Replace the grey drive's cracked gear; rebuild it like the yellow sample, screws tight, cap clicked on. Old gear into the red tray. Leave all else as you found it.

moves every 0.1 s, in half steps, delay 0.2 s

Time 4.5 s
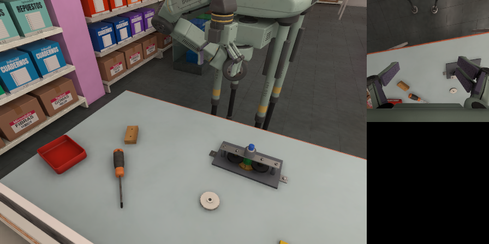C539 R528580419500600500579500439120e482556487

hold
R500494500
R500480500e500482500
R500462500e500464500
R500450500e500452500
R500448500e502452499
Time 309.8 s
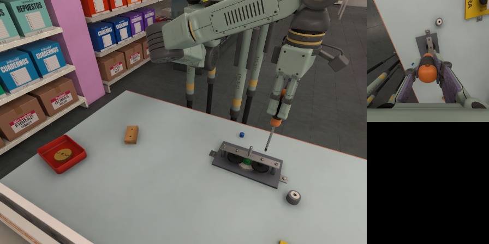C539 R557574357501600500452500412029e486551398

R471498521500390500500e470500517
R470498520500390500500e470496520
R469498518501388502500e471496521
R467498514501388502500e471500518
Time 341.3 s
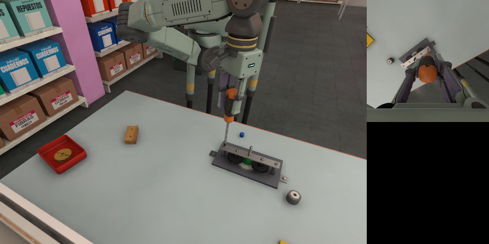C539 R530579365499600500474500596029e463544420

R500502500500576500500
R500502500500528500500
hold
hold
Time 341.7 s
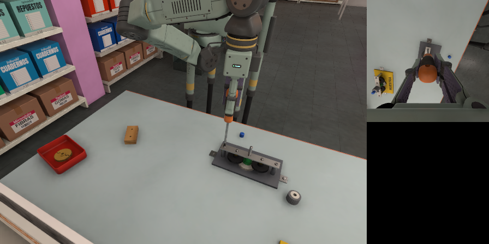C539 R530579366500600500529500596029e464542421

R499496498500500500500
R499490498500492500500
R501490497500450500500
R502494499498404501500e495544467
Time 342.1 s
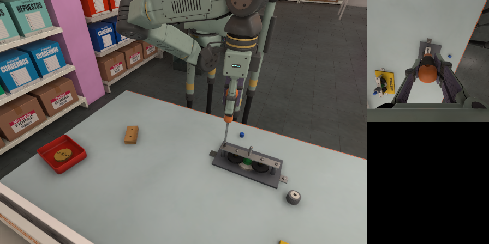C539 R530578365500600500528500596029e464542421

R502500499500382500500
R502500499500376500500
R502500499500376500500e501526480
R502500499500374500500e502512489
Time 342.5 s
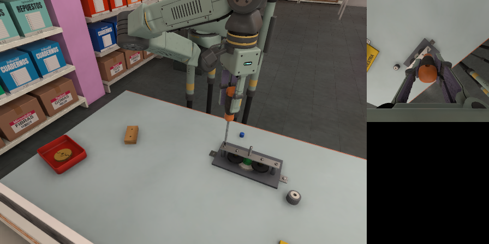C539 R530578365500600499455501589029e463551415

R502500499500376500500e502502496
R503500501500378500500e501496502
R503500501500378500500e501502497
R503498501500376500500e501502497
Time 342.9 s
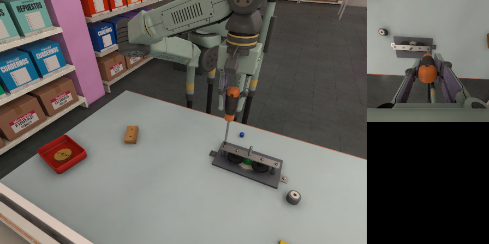C539 R531578365500600500402500521029e463553413

R503500501500374500500e501496502
R501500502500376500500e499498503
R501500502500376500500e498500501
R501500502500376500500e500500500
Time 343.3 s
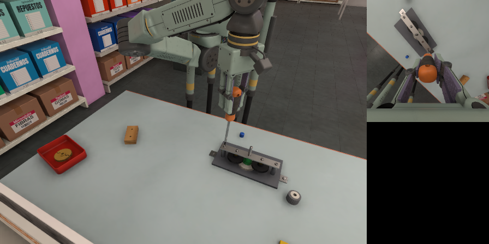C539 R531578365500600500421500438029e463552413

R499500503500378500500e500502500
R499500503500376500500e498502501
R499498503500376500500e499494506
R499500503500376500500e499502498
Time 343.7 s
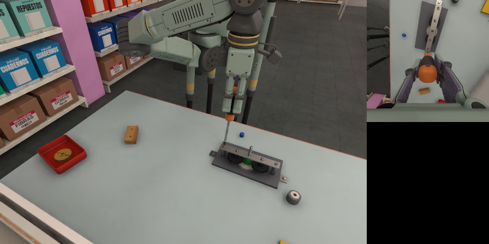C539 R531578366501600500497500400029e463553413

R498500501500376500500e500500500
R498500501500376500500e499496503
R498498501500376500500e501498502
R498500501500382500500e499496503
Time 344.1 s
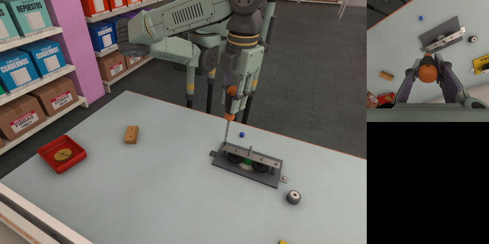C539 R531578366500600500575500434029e463552414

R497506499500424500500
R498512501500476500500
R500510500500544500500
R502504499500594500500
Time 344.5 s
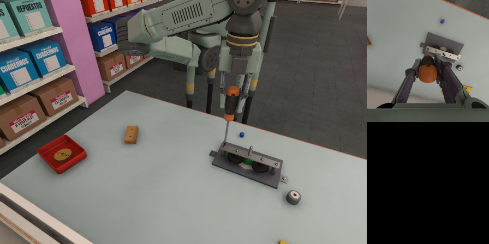C539 R531579366500600500599500483029e462553414

R502502499501618502500
R502502499501624502500e505464523
R502502499500624500500e503482512
R501502497500624500500e499498503
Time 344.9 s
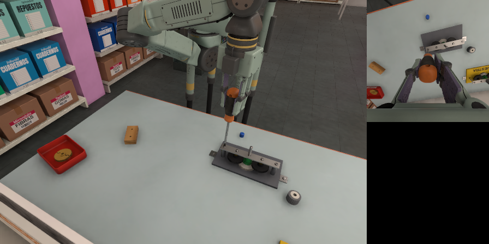C539 R531579366501600500561500421029e463545419

R501502497501622502500e501502497
R501502497501624502500e502500499
R499502498501622502500e500502500
R499502498500624500500e499504498
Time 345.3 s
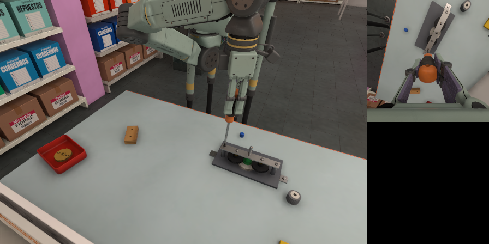C539 R531579365501600500477500403029e463545419

R499502498500624500500e500500500
R499502498501624502500e500498500
R499502498501622502500e501502497
R499502498500626500500e499502498
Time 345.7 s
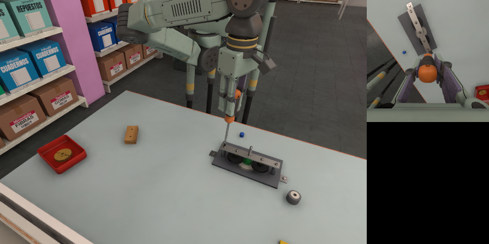C539 R531579365501600499410500455029e463545419

R498502501500622500500e499500503
R498502501500622500500e497504499
R498502501500624500500e499504498
R497502499500622500500e500498500
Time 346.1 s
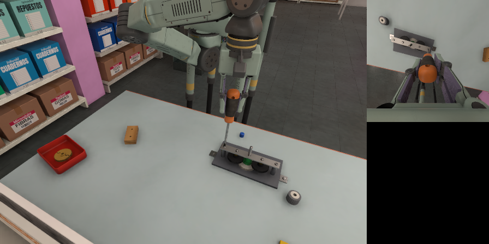C539 R531579365500600499409500542029e463545419

R498502501500622500500e500500500
R498502501500622500500e499494506
R498502501500624500500e504478517
R500502500500614500500e505476518
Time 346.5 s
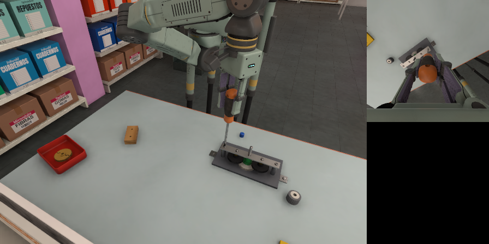C539 R530579365499600500475500597029e463544420

R500502500500576500500
hold
hold
R500502500498500501500
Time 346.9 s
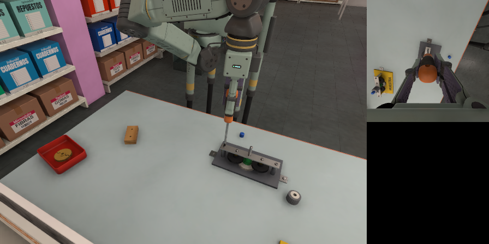C539 R530579366500600500529500596029e464540422

hold
hold
R499496498
R501490497500490500500
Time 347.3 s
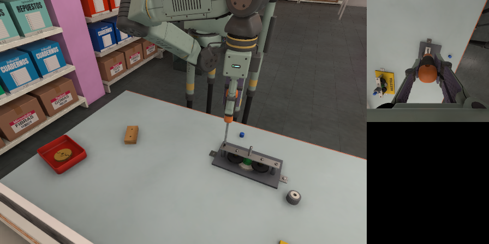C539 R530579366499600500530500596029e464540423

R502490499500450500500e497524481
R502494499498406501500e493546467
R501500497500380500500
R501500497500378500500
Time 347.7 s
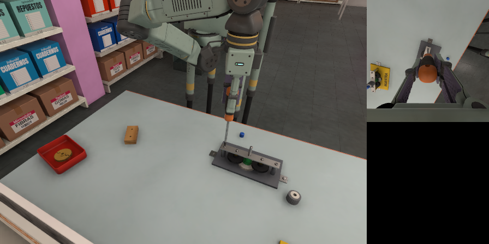C539 R530578365499600499496501600029e463545419

R502500499500378500500e500536474
R503500501500376500500e501522483
R503500501501378502500e501506494
R503500501500376500500e502500499
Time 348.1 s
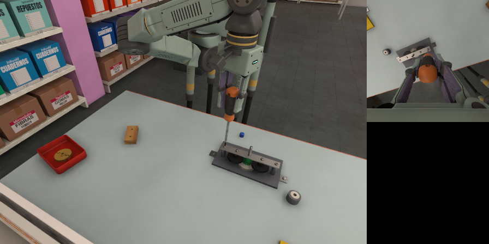C539 R531578365500600499421501561029e463553413

R503500501500378500500e500500500
R503500501500376500500e500500500
R503500501500374500500e501502497
R501500502500378500500e500500500
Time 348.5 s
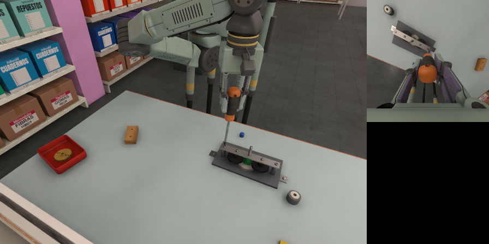C539 R531578365500600499403500477029e463553413

R501500502500378500500e499494506
R499500503500378500500e500502500
R499498503500378500500e498500501
R501500502500376500500e499496503
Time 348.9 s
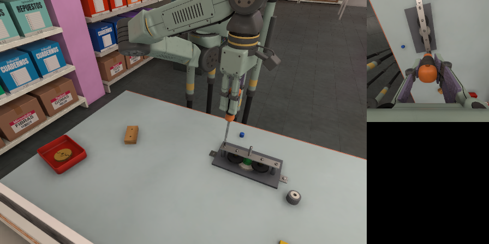C539 R531578366500600500455500410029e463553413

R499500503500378500500e500498500
R498500501500376500500e500500500
R498498501500378500500e500500500
R498500501500378500500e501504497
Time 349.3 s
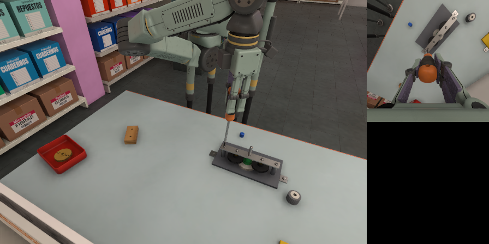C539 R531578366501600500541500409029e463553413

R498500501500376500500e500498500
R497502499501384502500e499498503
R498506501501424502500
R500510500500476500500e497502502
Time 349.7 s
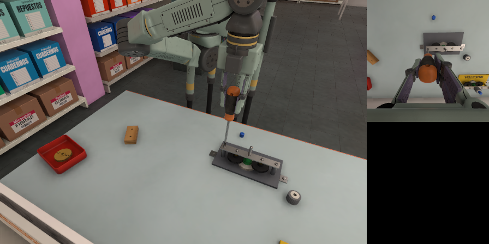C539 R531578366500600500596500471029e463552414

R500508500500540500500e495482515
R500504500500588500500e498462527
R502504499498612501500
R502504499501618502500e505466523
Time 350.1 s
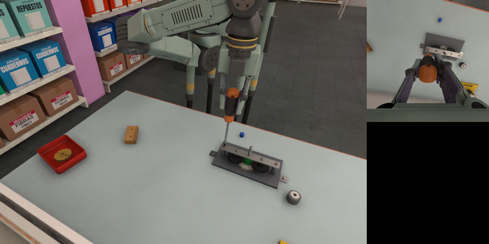C539 R531579366501600501589500455029e462550416

R502504499501618502500e504486509
R501504497500618500500e501498502
R501504497500616500500e499502498
R501502497501616502500e501500497
